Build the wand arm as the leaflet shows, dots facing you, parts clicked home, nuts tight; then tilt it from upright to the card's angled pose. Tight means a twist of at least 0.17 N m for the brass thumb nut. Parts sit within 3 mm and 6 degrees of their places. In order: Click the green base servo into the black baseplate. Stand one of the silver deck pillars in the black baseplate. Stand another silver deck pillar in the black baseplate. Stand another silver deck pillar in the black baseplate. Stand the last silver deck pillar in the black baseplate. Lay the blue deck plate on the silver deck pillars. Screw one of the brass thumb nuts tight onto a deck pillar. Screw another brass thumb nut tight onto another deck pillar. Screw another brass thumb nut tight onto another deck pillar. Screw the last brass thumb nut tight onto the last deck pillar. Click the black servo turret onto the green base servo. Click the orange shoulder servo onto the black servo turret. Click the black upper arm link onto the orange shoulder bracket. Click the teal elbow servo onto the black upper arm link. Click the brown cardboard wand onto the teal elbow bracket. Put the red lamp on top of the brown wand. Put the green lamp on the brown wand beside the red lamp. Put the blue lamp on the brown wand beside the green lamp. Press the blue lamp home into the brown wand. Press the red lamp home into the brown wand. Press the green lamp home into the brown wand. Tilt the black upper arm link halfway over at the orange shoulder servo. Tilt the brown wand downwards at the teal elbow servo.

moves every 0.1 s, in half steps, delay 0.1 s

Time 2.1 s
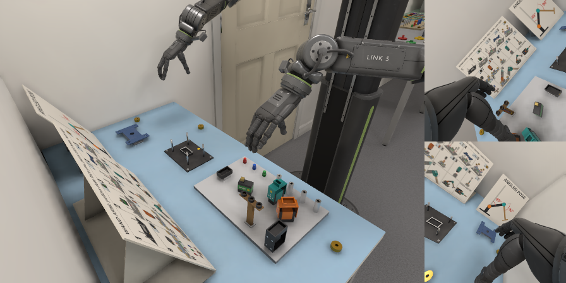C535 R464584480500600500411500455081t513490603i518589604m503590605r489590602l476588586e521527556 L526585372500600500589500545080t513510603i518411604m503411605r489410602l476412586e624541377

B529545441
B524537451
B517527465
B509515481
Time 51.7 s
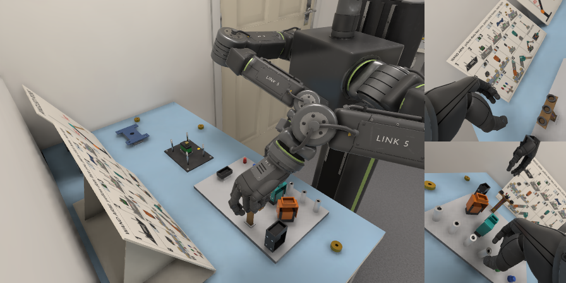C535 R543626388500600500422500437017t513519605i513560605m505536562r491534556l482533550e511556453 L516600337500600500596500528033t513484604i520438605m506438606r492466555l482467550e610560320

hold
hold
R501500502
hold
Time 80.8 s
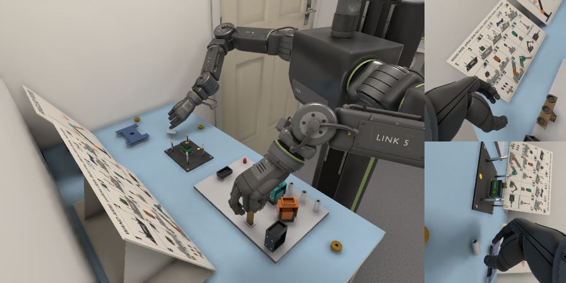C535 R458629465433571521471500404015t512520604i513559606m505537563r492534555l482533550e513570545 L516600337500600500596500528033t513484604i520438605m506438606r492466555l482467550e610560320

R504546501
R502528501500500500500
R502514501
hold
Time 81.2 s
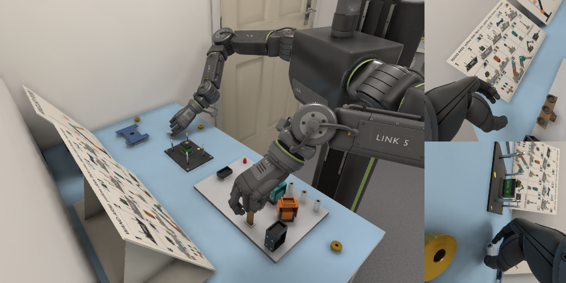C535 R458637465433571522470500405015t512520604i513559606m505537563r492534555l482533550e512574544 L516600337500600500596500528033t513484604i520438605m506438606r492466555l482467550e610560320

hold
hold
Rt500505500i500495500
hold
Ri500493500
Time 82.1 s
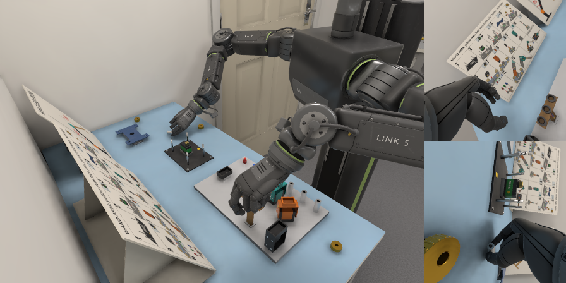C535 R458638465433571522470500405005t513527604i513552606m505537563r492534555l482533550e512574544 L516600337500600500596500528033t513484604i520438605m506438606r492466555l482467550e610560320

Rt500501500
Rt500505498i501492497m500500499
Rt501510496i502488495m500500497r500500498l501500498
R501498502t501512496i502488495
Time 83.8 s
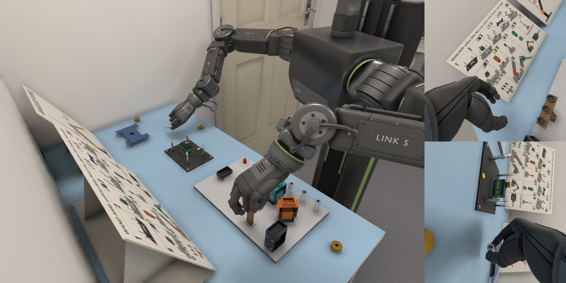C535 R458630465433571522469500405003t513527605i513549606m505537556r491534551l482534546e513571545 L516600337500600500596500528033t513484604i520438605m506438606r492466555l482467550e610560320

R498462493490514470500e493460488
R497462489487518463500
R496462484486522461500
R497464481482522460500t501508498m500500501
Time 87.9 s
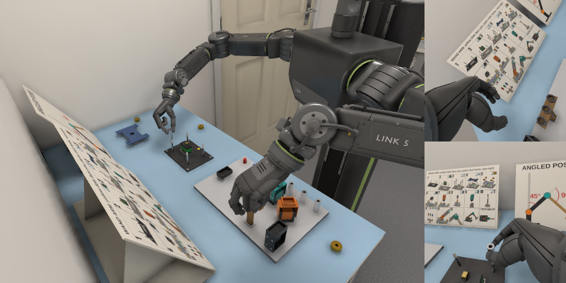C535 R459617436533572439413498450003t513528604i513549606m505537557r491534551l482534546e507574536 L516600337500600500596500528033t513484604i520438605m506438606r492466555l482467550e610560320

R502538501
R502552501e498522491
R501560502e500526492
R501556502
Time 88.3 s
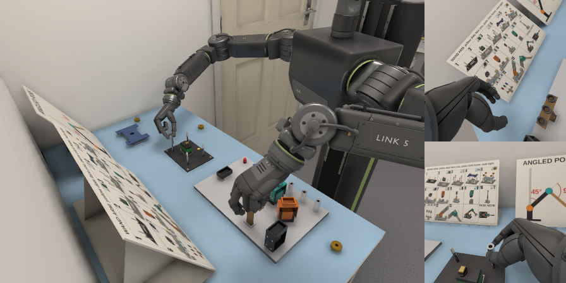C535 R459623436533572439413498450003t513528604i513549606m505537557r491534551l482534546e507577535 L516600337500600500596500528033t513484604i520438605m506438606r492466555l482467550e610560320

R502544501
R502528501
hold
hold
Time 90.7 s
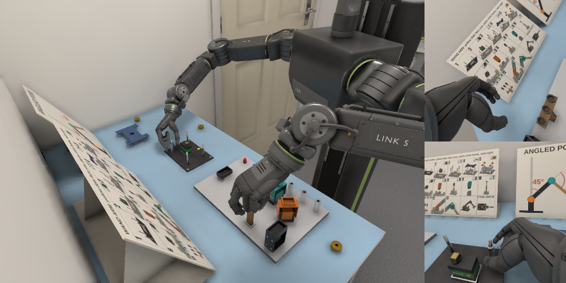C535 R459632436533572439413498450017t513519604i512560605m506537561r492534555l482532550e507581533 L516600337500600500596500528033t513484604i520438605m506438606r492466555l482467550e610560320

R493478519
R486466527
R484458535
R484456535
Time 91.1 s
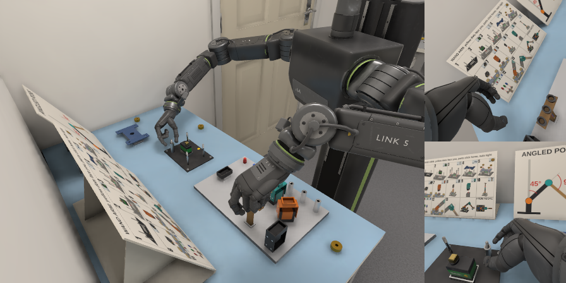C535 R458629439533572439413498450017t513519604i513560605m506537562r492534555l482532550e507580535 L516600337500600500596500528033t513484604i520438605m506438606r492466555l482467550e610560320

R494458523501490502500
R505458504505478504500
R526456482509466507500
R545456467512458508500
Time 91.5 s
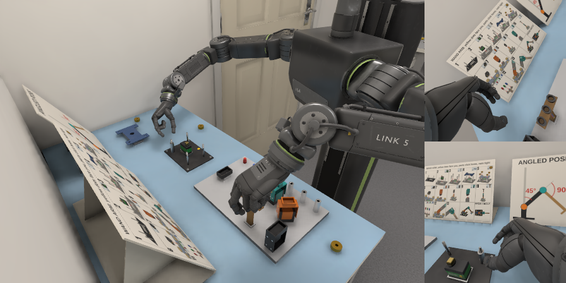C535 R456622443535573441415497447017t512519604i513560605m506537562r492534555l482532550e508579537 L516600337500600500596500528033t513484604i520438605m506438606r492466555l482467550e610560320

R560458457512454510500e480480469
R569464453511452511500e480482467
R574472450511450511500e479482463
R575478448511450513500
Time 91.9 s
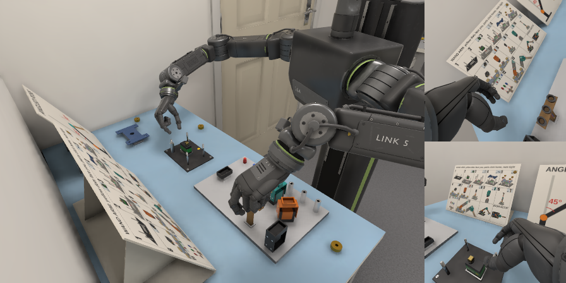C535 R464616437543578456431498428017t512519604i513560605m506537562r492534555l482532550e506576533 L516600337500600500596500528033t513484604i520438605m506438606r492466555l482467550e610560320

R575482448509450513500
R575484448508452515500
R577486449506452514500
R577488447506452514500
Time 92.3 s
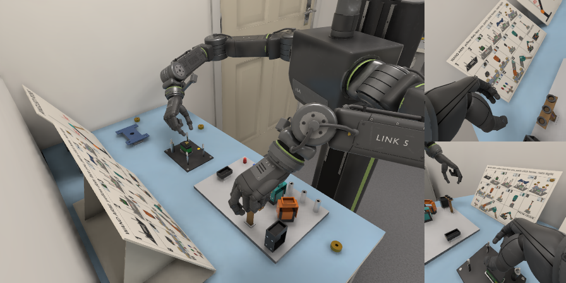C535 R476613429547584473453498412017t512519604i513560605m506537562r492534555l482532550e502574527 L516600337500600500596500528033t513484604i520438605m506438606r492466555l482467550e610560320

R579488447506452514500
R579490447504450516500e483488443
R579492449502450515500
R579494449502452515500
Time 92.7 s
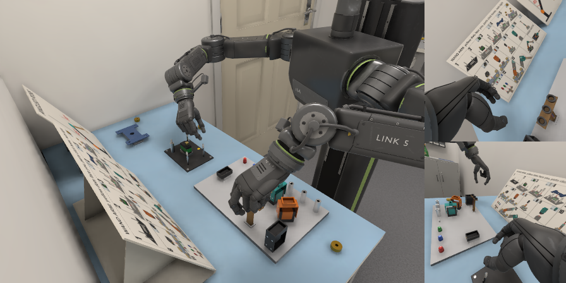C535 R489611421545589489479498402017t512519604i513560605m506537562r492534555l482532550e499573518 L516600337500600500596500528033t513484604i520438605m506438606r492466555l482467550e610560320

R579494449501452517500
R579494449500452516500
R581496450498452516500
R581496450498452516500
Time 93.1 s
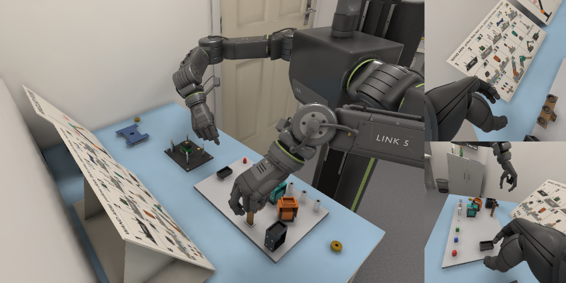C535 R501611412538593501506499400017t512519604i513560605m506537562r492534555l482532550e497572508 L516600337500600500596500528033t513484604i520438605m506438606r492466555l482467550e610560320

R581498450496452515500e497496422
R580498452496452515500e500496425
R580500452494452515500e503496422
R580500452492452514500e507500423
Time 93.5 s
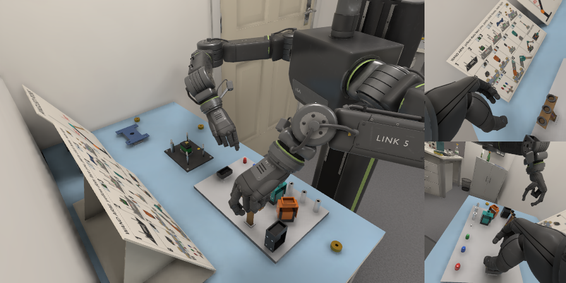C535 R513611404528596509533499406017t512519604i513560605m506537562r492534555l482532550e496571496 L516600337500600500596500528033t513484604i520438605m506438606r492466555l482467550e610560320

R580502452492452514500e511500418
R580502452490452514500
R579506454490452514500
R577504453488452513500
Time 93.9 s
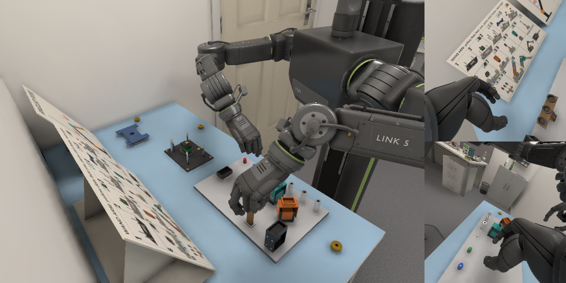C535 R526611396517598511557499418017t512519604i513560605m506537562r492534555l482532550e498571483 L516600337500600500596500528033t513484604i520438605m506438606r492466555l482467550e610560320

R579506454489452511500
R579508454487452511500
R579512456487452511500
R574516456485452508500e536500425
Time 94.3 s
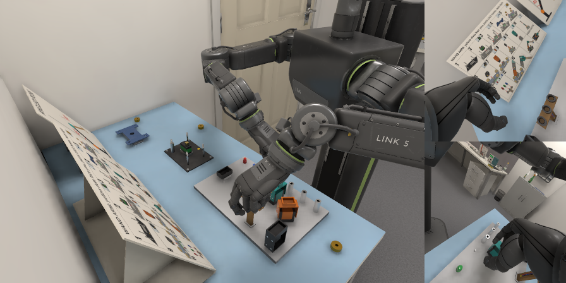C535 R538612388508599509577500437017t512519604i513560605m506537562r492534555l482532550e502573470 L516600337500600500596500528033t513484604i520438605m506438606r492466555l482467550e610560320

R562520465485456508500e530490438
R547522474488462507500e526490451
R529522487491476504500
R514518496
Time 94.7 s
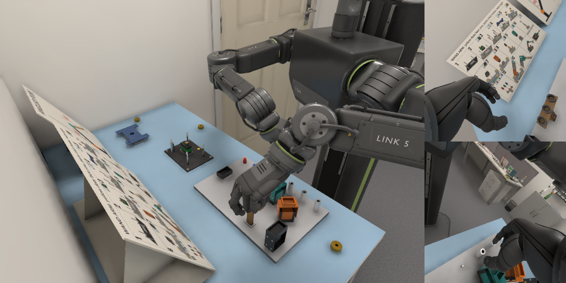C535 R549616381501600502591500458017t512519604i513560605m506537562r492534555l482532550e507572459 L516600337500600500596500528033t513484604i520438605m506438606r492466555l482467550e610560320

R506514502
hold
hold
hold
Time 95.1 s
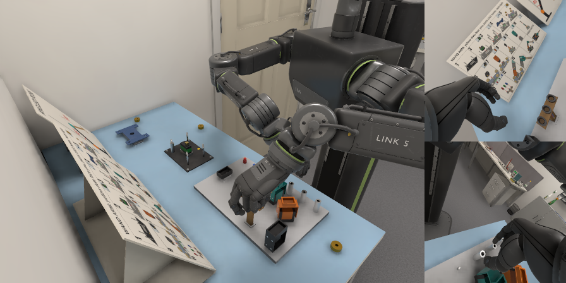C535 R550618380501600500593499463017t512519604i513560605m506537562r492534555l482532550e508573457 L516600337500600500596500528033t513484604i520438605m506438606r492466555l482467550e610560320

hold
R501508502499498502500
R501520502
R501540502
R501552502499500502500
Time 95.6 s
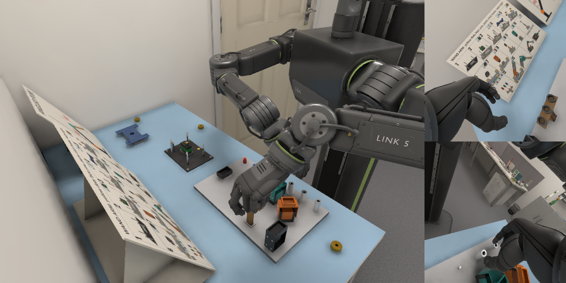C535 R550620380500600500593500464017t512519604i513560605m506537562r492534555l482532550e508574457 L516600337500600500596500528033t513484604i520438605m506438606r492466555l482467550e610560320

R501554502
R501546502
R501528502
hold
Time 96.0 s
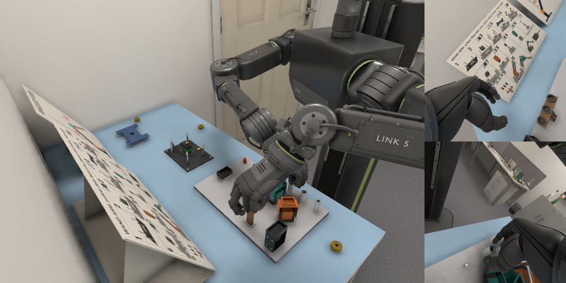C535 R550629380500600500593500464017t512519604i513560605m506537562r492534555l482532550e508579457 L516600337500600500596500528033t513484604i520438605m506438606r492466555l482467550e610560320

hold
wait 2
Rt500505500i500495500
hold
Ri500495500
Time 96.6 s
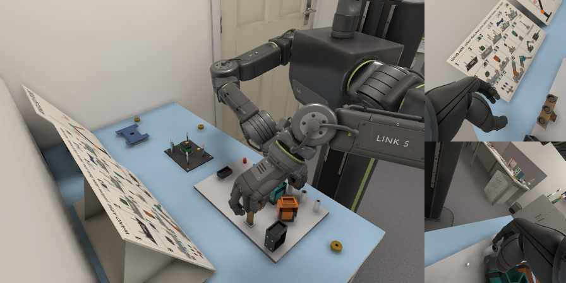C535 R550630380499600500593500464016t513519604i513559605m506537562r492534555l482532550e509580457 L516600337500600500596500528033t513484604i520438605m506438606r492466555l482467550e610560320

Rt500504500i500495500
Rt500504500i500495500
Ri501495500
Rt500504500i501495500
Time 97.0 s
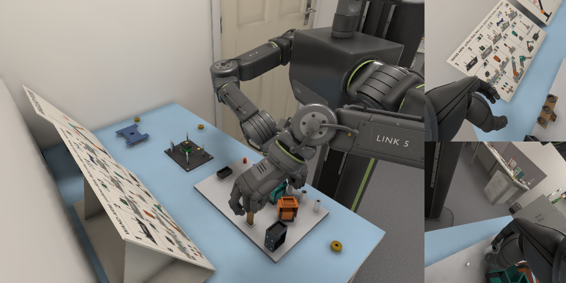C535 R550630380499600500593500464007t513525604i513552605m506537562r492534555l482532550e509580457 L516600337500600500596500528033t513484604i520438605m506438606r492466555l482467550e610560320

Rt500504500i501495500
Rt500502499i500497499
Rt501506498i501493497m500500498r500500499l501501499
R501496502t501507498i501493497m500500497r500500497l501500498
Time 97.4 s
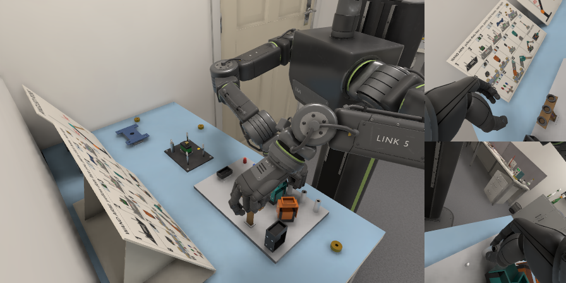C535 R550630380500600500593500464004t513527605i513550606m506537562r492534555l482532550e509580457 L516600337500600500596500528033t513484604i520438605m506438606r492466555l482467550e610560320

R501490502t501509498i501492498
R501480502i501493498m500500497l500500498
R501470502m500500497r500500498l500500498
R499460502i501492497r500500498
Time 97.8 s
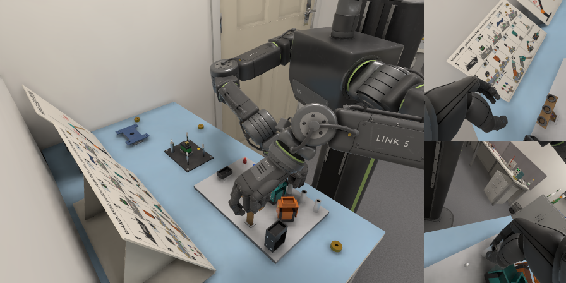C535 R550629380500600500593500464003t513528604i513549606m506537559r492534553l482533548e508579457 L516600337500600500596500528033t513484604i520438605m506438606r492466555l482467550e610560320

R499450502m500500497r500500498l501500498
R494436507500502500500
R485422517500506500500m500500498r500501498
R463416535500512500500e472438542
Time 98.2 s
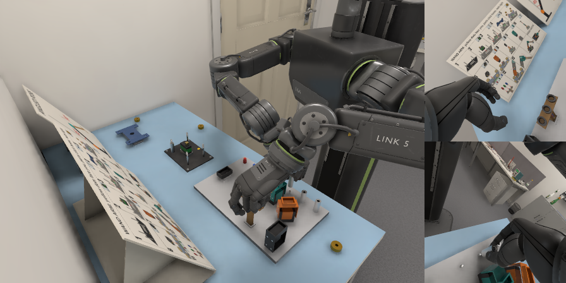C535 R550621380499600500593500464003t513528605i513549605m506537556r492534550l483533545e508576458 L516600337500600500596500528033t513484604i520438605m506438606r492466555l482467550e610560320

R438420557500516500500e462436568
R414432576500518500500m500500499r500501499l500501499e458444592 Le496500501
R401446587500518500500e460466605
R395462593501520498500e465482609
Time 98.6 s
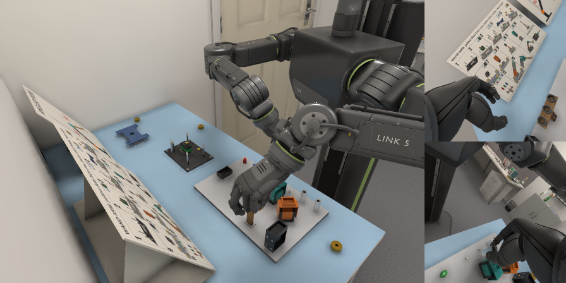C535 R541608387499600499590501457003t513528605i513549605m506537555r492535549l483533545e502566467 L516600337500600500596500528033t513484604i520438605m506438606r492466555l482467550e610559320

R393470595502520499500
R390480598502520499500
R389488600502518501500e488482609
R387494599502520501500e495482607
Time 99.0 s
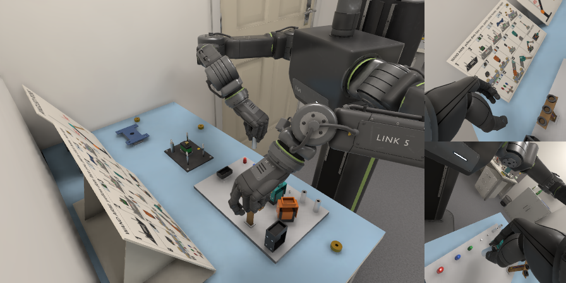C535 R524603402500600500585500447003t513528605i513549605m506537554r492535549l482534544e497564486 L516600337500600500596500528033t513484604i520438605m506438606r492466555l482467550e610559320

R388498597502520501500e501482600
R388500597500520500500e506482591
R388506597500520500500e509488586
R387510599500520500500e511494578
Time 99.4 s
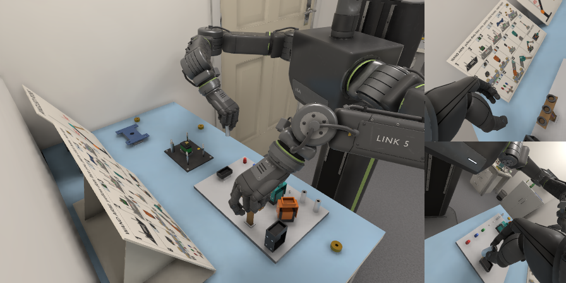C535 R506602418500600500578500438003t513528605i513549605m506537554r492535549l482534544e497561503 L516600337500600500596500528033t513484604i520438605m506438606r492466555l482467550e610560320

R390514598502520501500e513492566
R390520598502518501500e513492556
R390528596501518502500
R403536585501518502500
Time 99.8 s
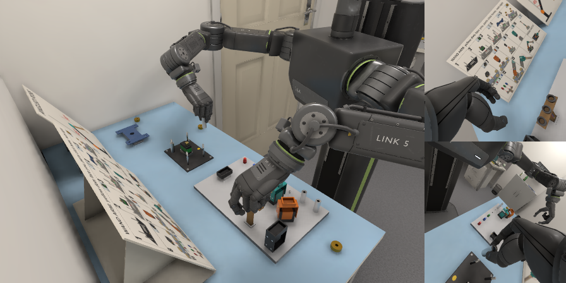C535 R488604433500600500571500430003t513528605i513549605m506537554r492535549l482534544e499560515 L516600337500600500596500528033t513484604i520438605m506438606r492466555l482467550e610560320

R425542568501518502500
R452542545502514501500
R477538525
R491530510
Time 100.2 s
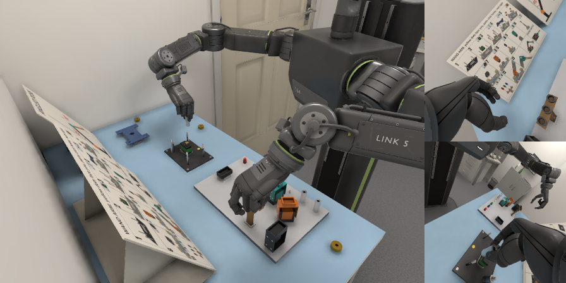C535 R474610445500600500564500423003t513528605i513549605m506537554r492535549l482534544e500563521 L516600337500600500596500528033t513484604i520438605m506438606r492466555l482467550e610560320

R499524504
R501516502
R502508501
hold
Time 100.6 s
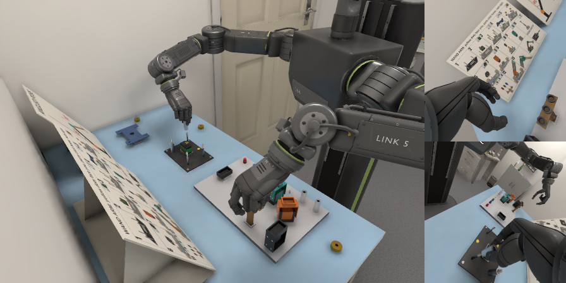C535 R472615446500600500563500422003t513528605i513549605m506537554r492535549l482534544e500565521 L516600337500600500596500528033t513484604i520438605m506438606r492466555l482467550e610560320

hold
hold
R504500501499500502500
R504504501
R504506501
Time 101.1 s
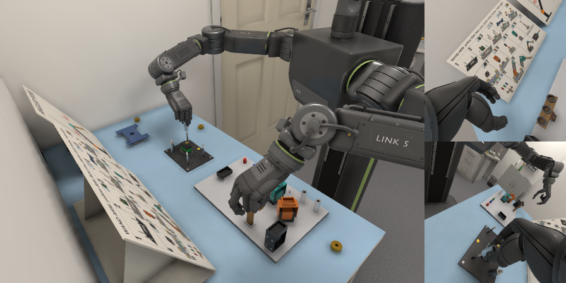C535 R473615446499600500563501422003t513528605i513549605m506537554r492535549l482534544e500565521 L516600337500600500596500528033t513484604i520438605m506438606r492466555l482467550e610560320

R502510501
R502514501
R501522502e497506495
R501534502e499512496
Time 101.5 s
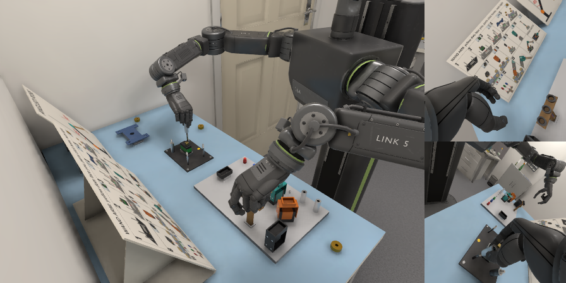C535 R473617446499600500563501422003t513528605i513549605m506537554r492535549l482534544e500566521 L516600337500600500596500528033t513484604i520438605m506438606r492466555l482467550e610560320

R501546502e497516495
R502558501
R502558501
R502550501
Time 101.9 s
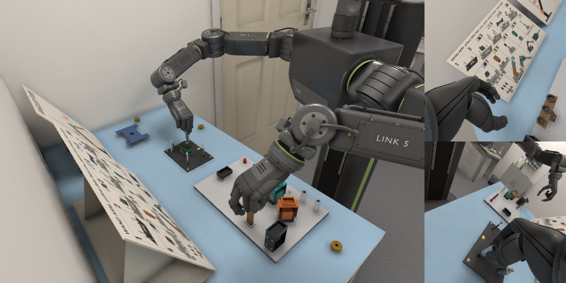C535 R473625446499600500563501422003t513527605i513549605m506537554r492535549l482534544e500568520 L516600337500600500596500528033t513484604i520438605m506438606r492466555l482467550e610560320

R503536503
hold
R501508502
hold
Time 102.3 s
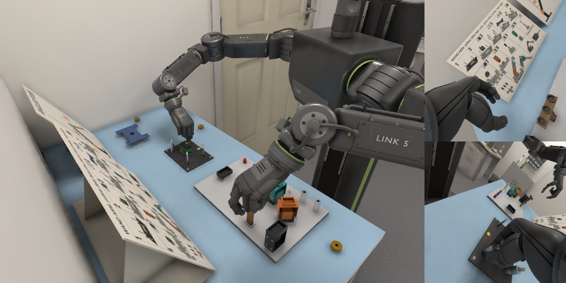C535 R473631446499600500563501422003t513527605i513549605m506537554r492535549l482534544e500572520 L516600337500600500596500528033t513484604i520438605m506438606r492466555l482467550e610560320

hold
Rt501506498i501495498l500501500
Rt500502500i500498500l500501500
Rt500499500i500501500l500499500
Rt500499500i500501500l500499500
Rt500498500i500502500
Rt500498500i499502500
Rt500495500i499506500m500500501r500500501l500500501
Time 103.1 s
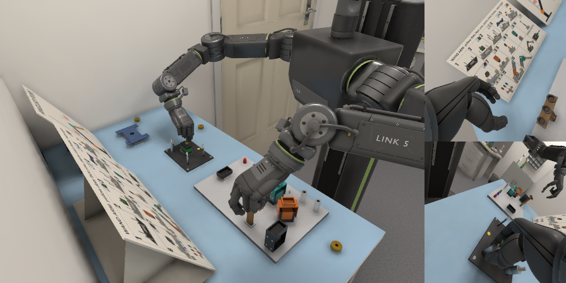C535 R473631446499600500563501422006t512525605i513551605m506537554r492535549l482534544e500572520 L516600337500600500596500528033t513484604i520438605m506438606r492466555l482467550e610560320

Rt500494500i499508500m500500502r500500503l501499502
Ri500507500m500498504l500499504
Rm500499505r500500503
hold
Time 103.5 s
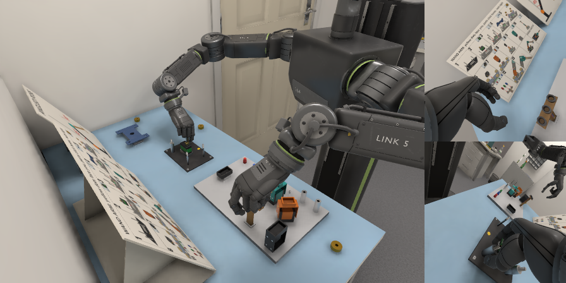C535 R473631446499600500563501422015t512520605i513558605m506536557r492535551l482533547e500572520 L516600337500600500596500528033t513484604i520438605m506438606r492466555l482467550e610560320

Rm499501504r500500502l500500501
Rl501500501
Rl501500502
Rm500500501r500500501
R502492501
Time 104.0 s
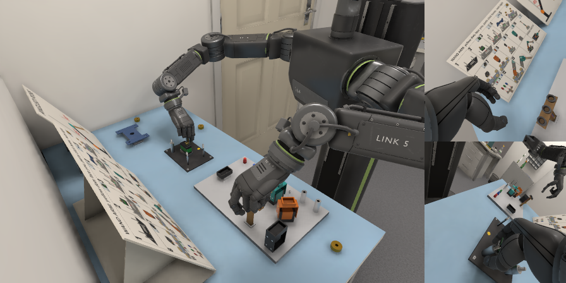C535 R473631446499600500563501422017t512519605i513560605m505536562r492535554l482532549e500572520 L516600337500600500596500528033t513484604i520438605m506438606r492466555l482467550e610560320

R502484501r500499501
R502468501
R504454501
R509442498500496500500r500499501e498472501
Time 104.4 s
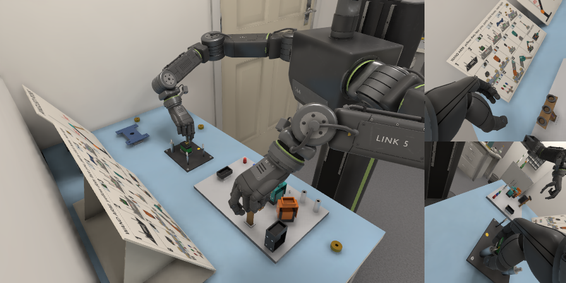C535 R473628446499600500562501422017t512519605i513560605m505536562r492534555l483532550e500571520 L516600337500600500596500528033t513484604i520438605m506438606r492466555l482467550e610560320

R518436488500492500500e498468493
R541430466500486500500e496464484
R566428444500484500500e494462476
R589434425500482500500e490466460
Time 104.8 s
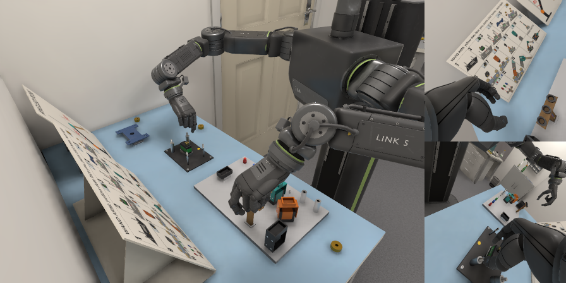C535 R476618443499600500566501425017t512519605i513560605m505536562r492534556l483533550e500566520 L516600337500600500596500528033t513484604i520438605m506438606r492466555l482467550e610560320

R601446414500482500500e491468452
R609460408499482498500e490476441
R611470407499482498500
R612478405499482498500
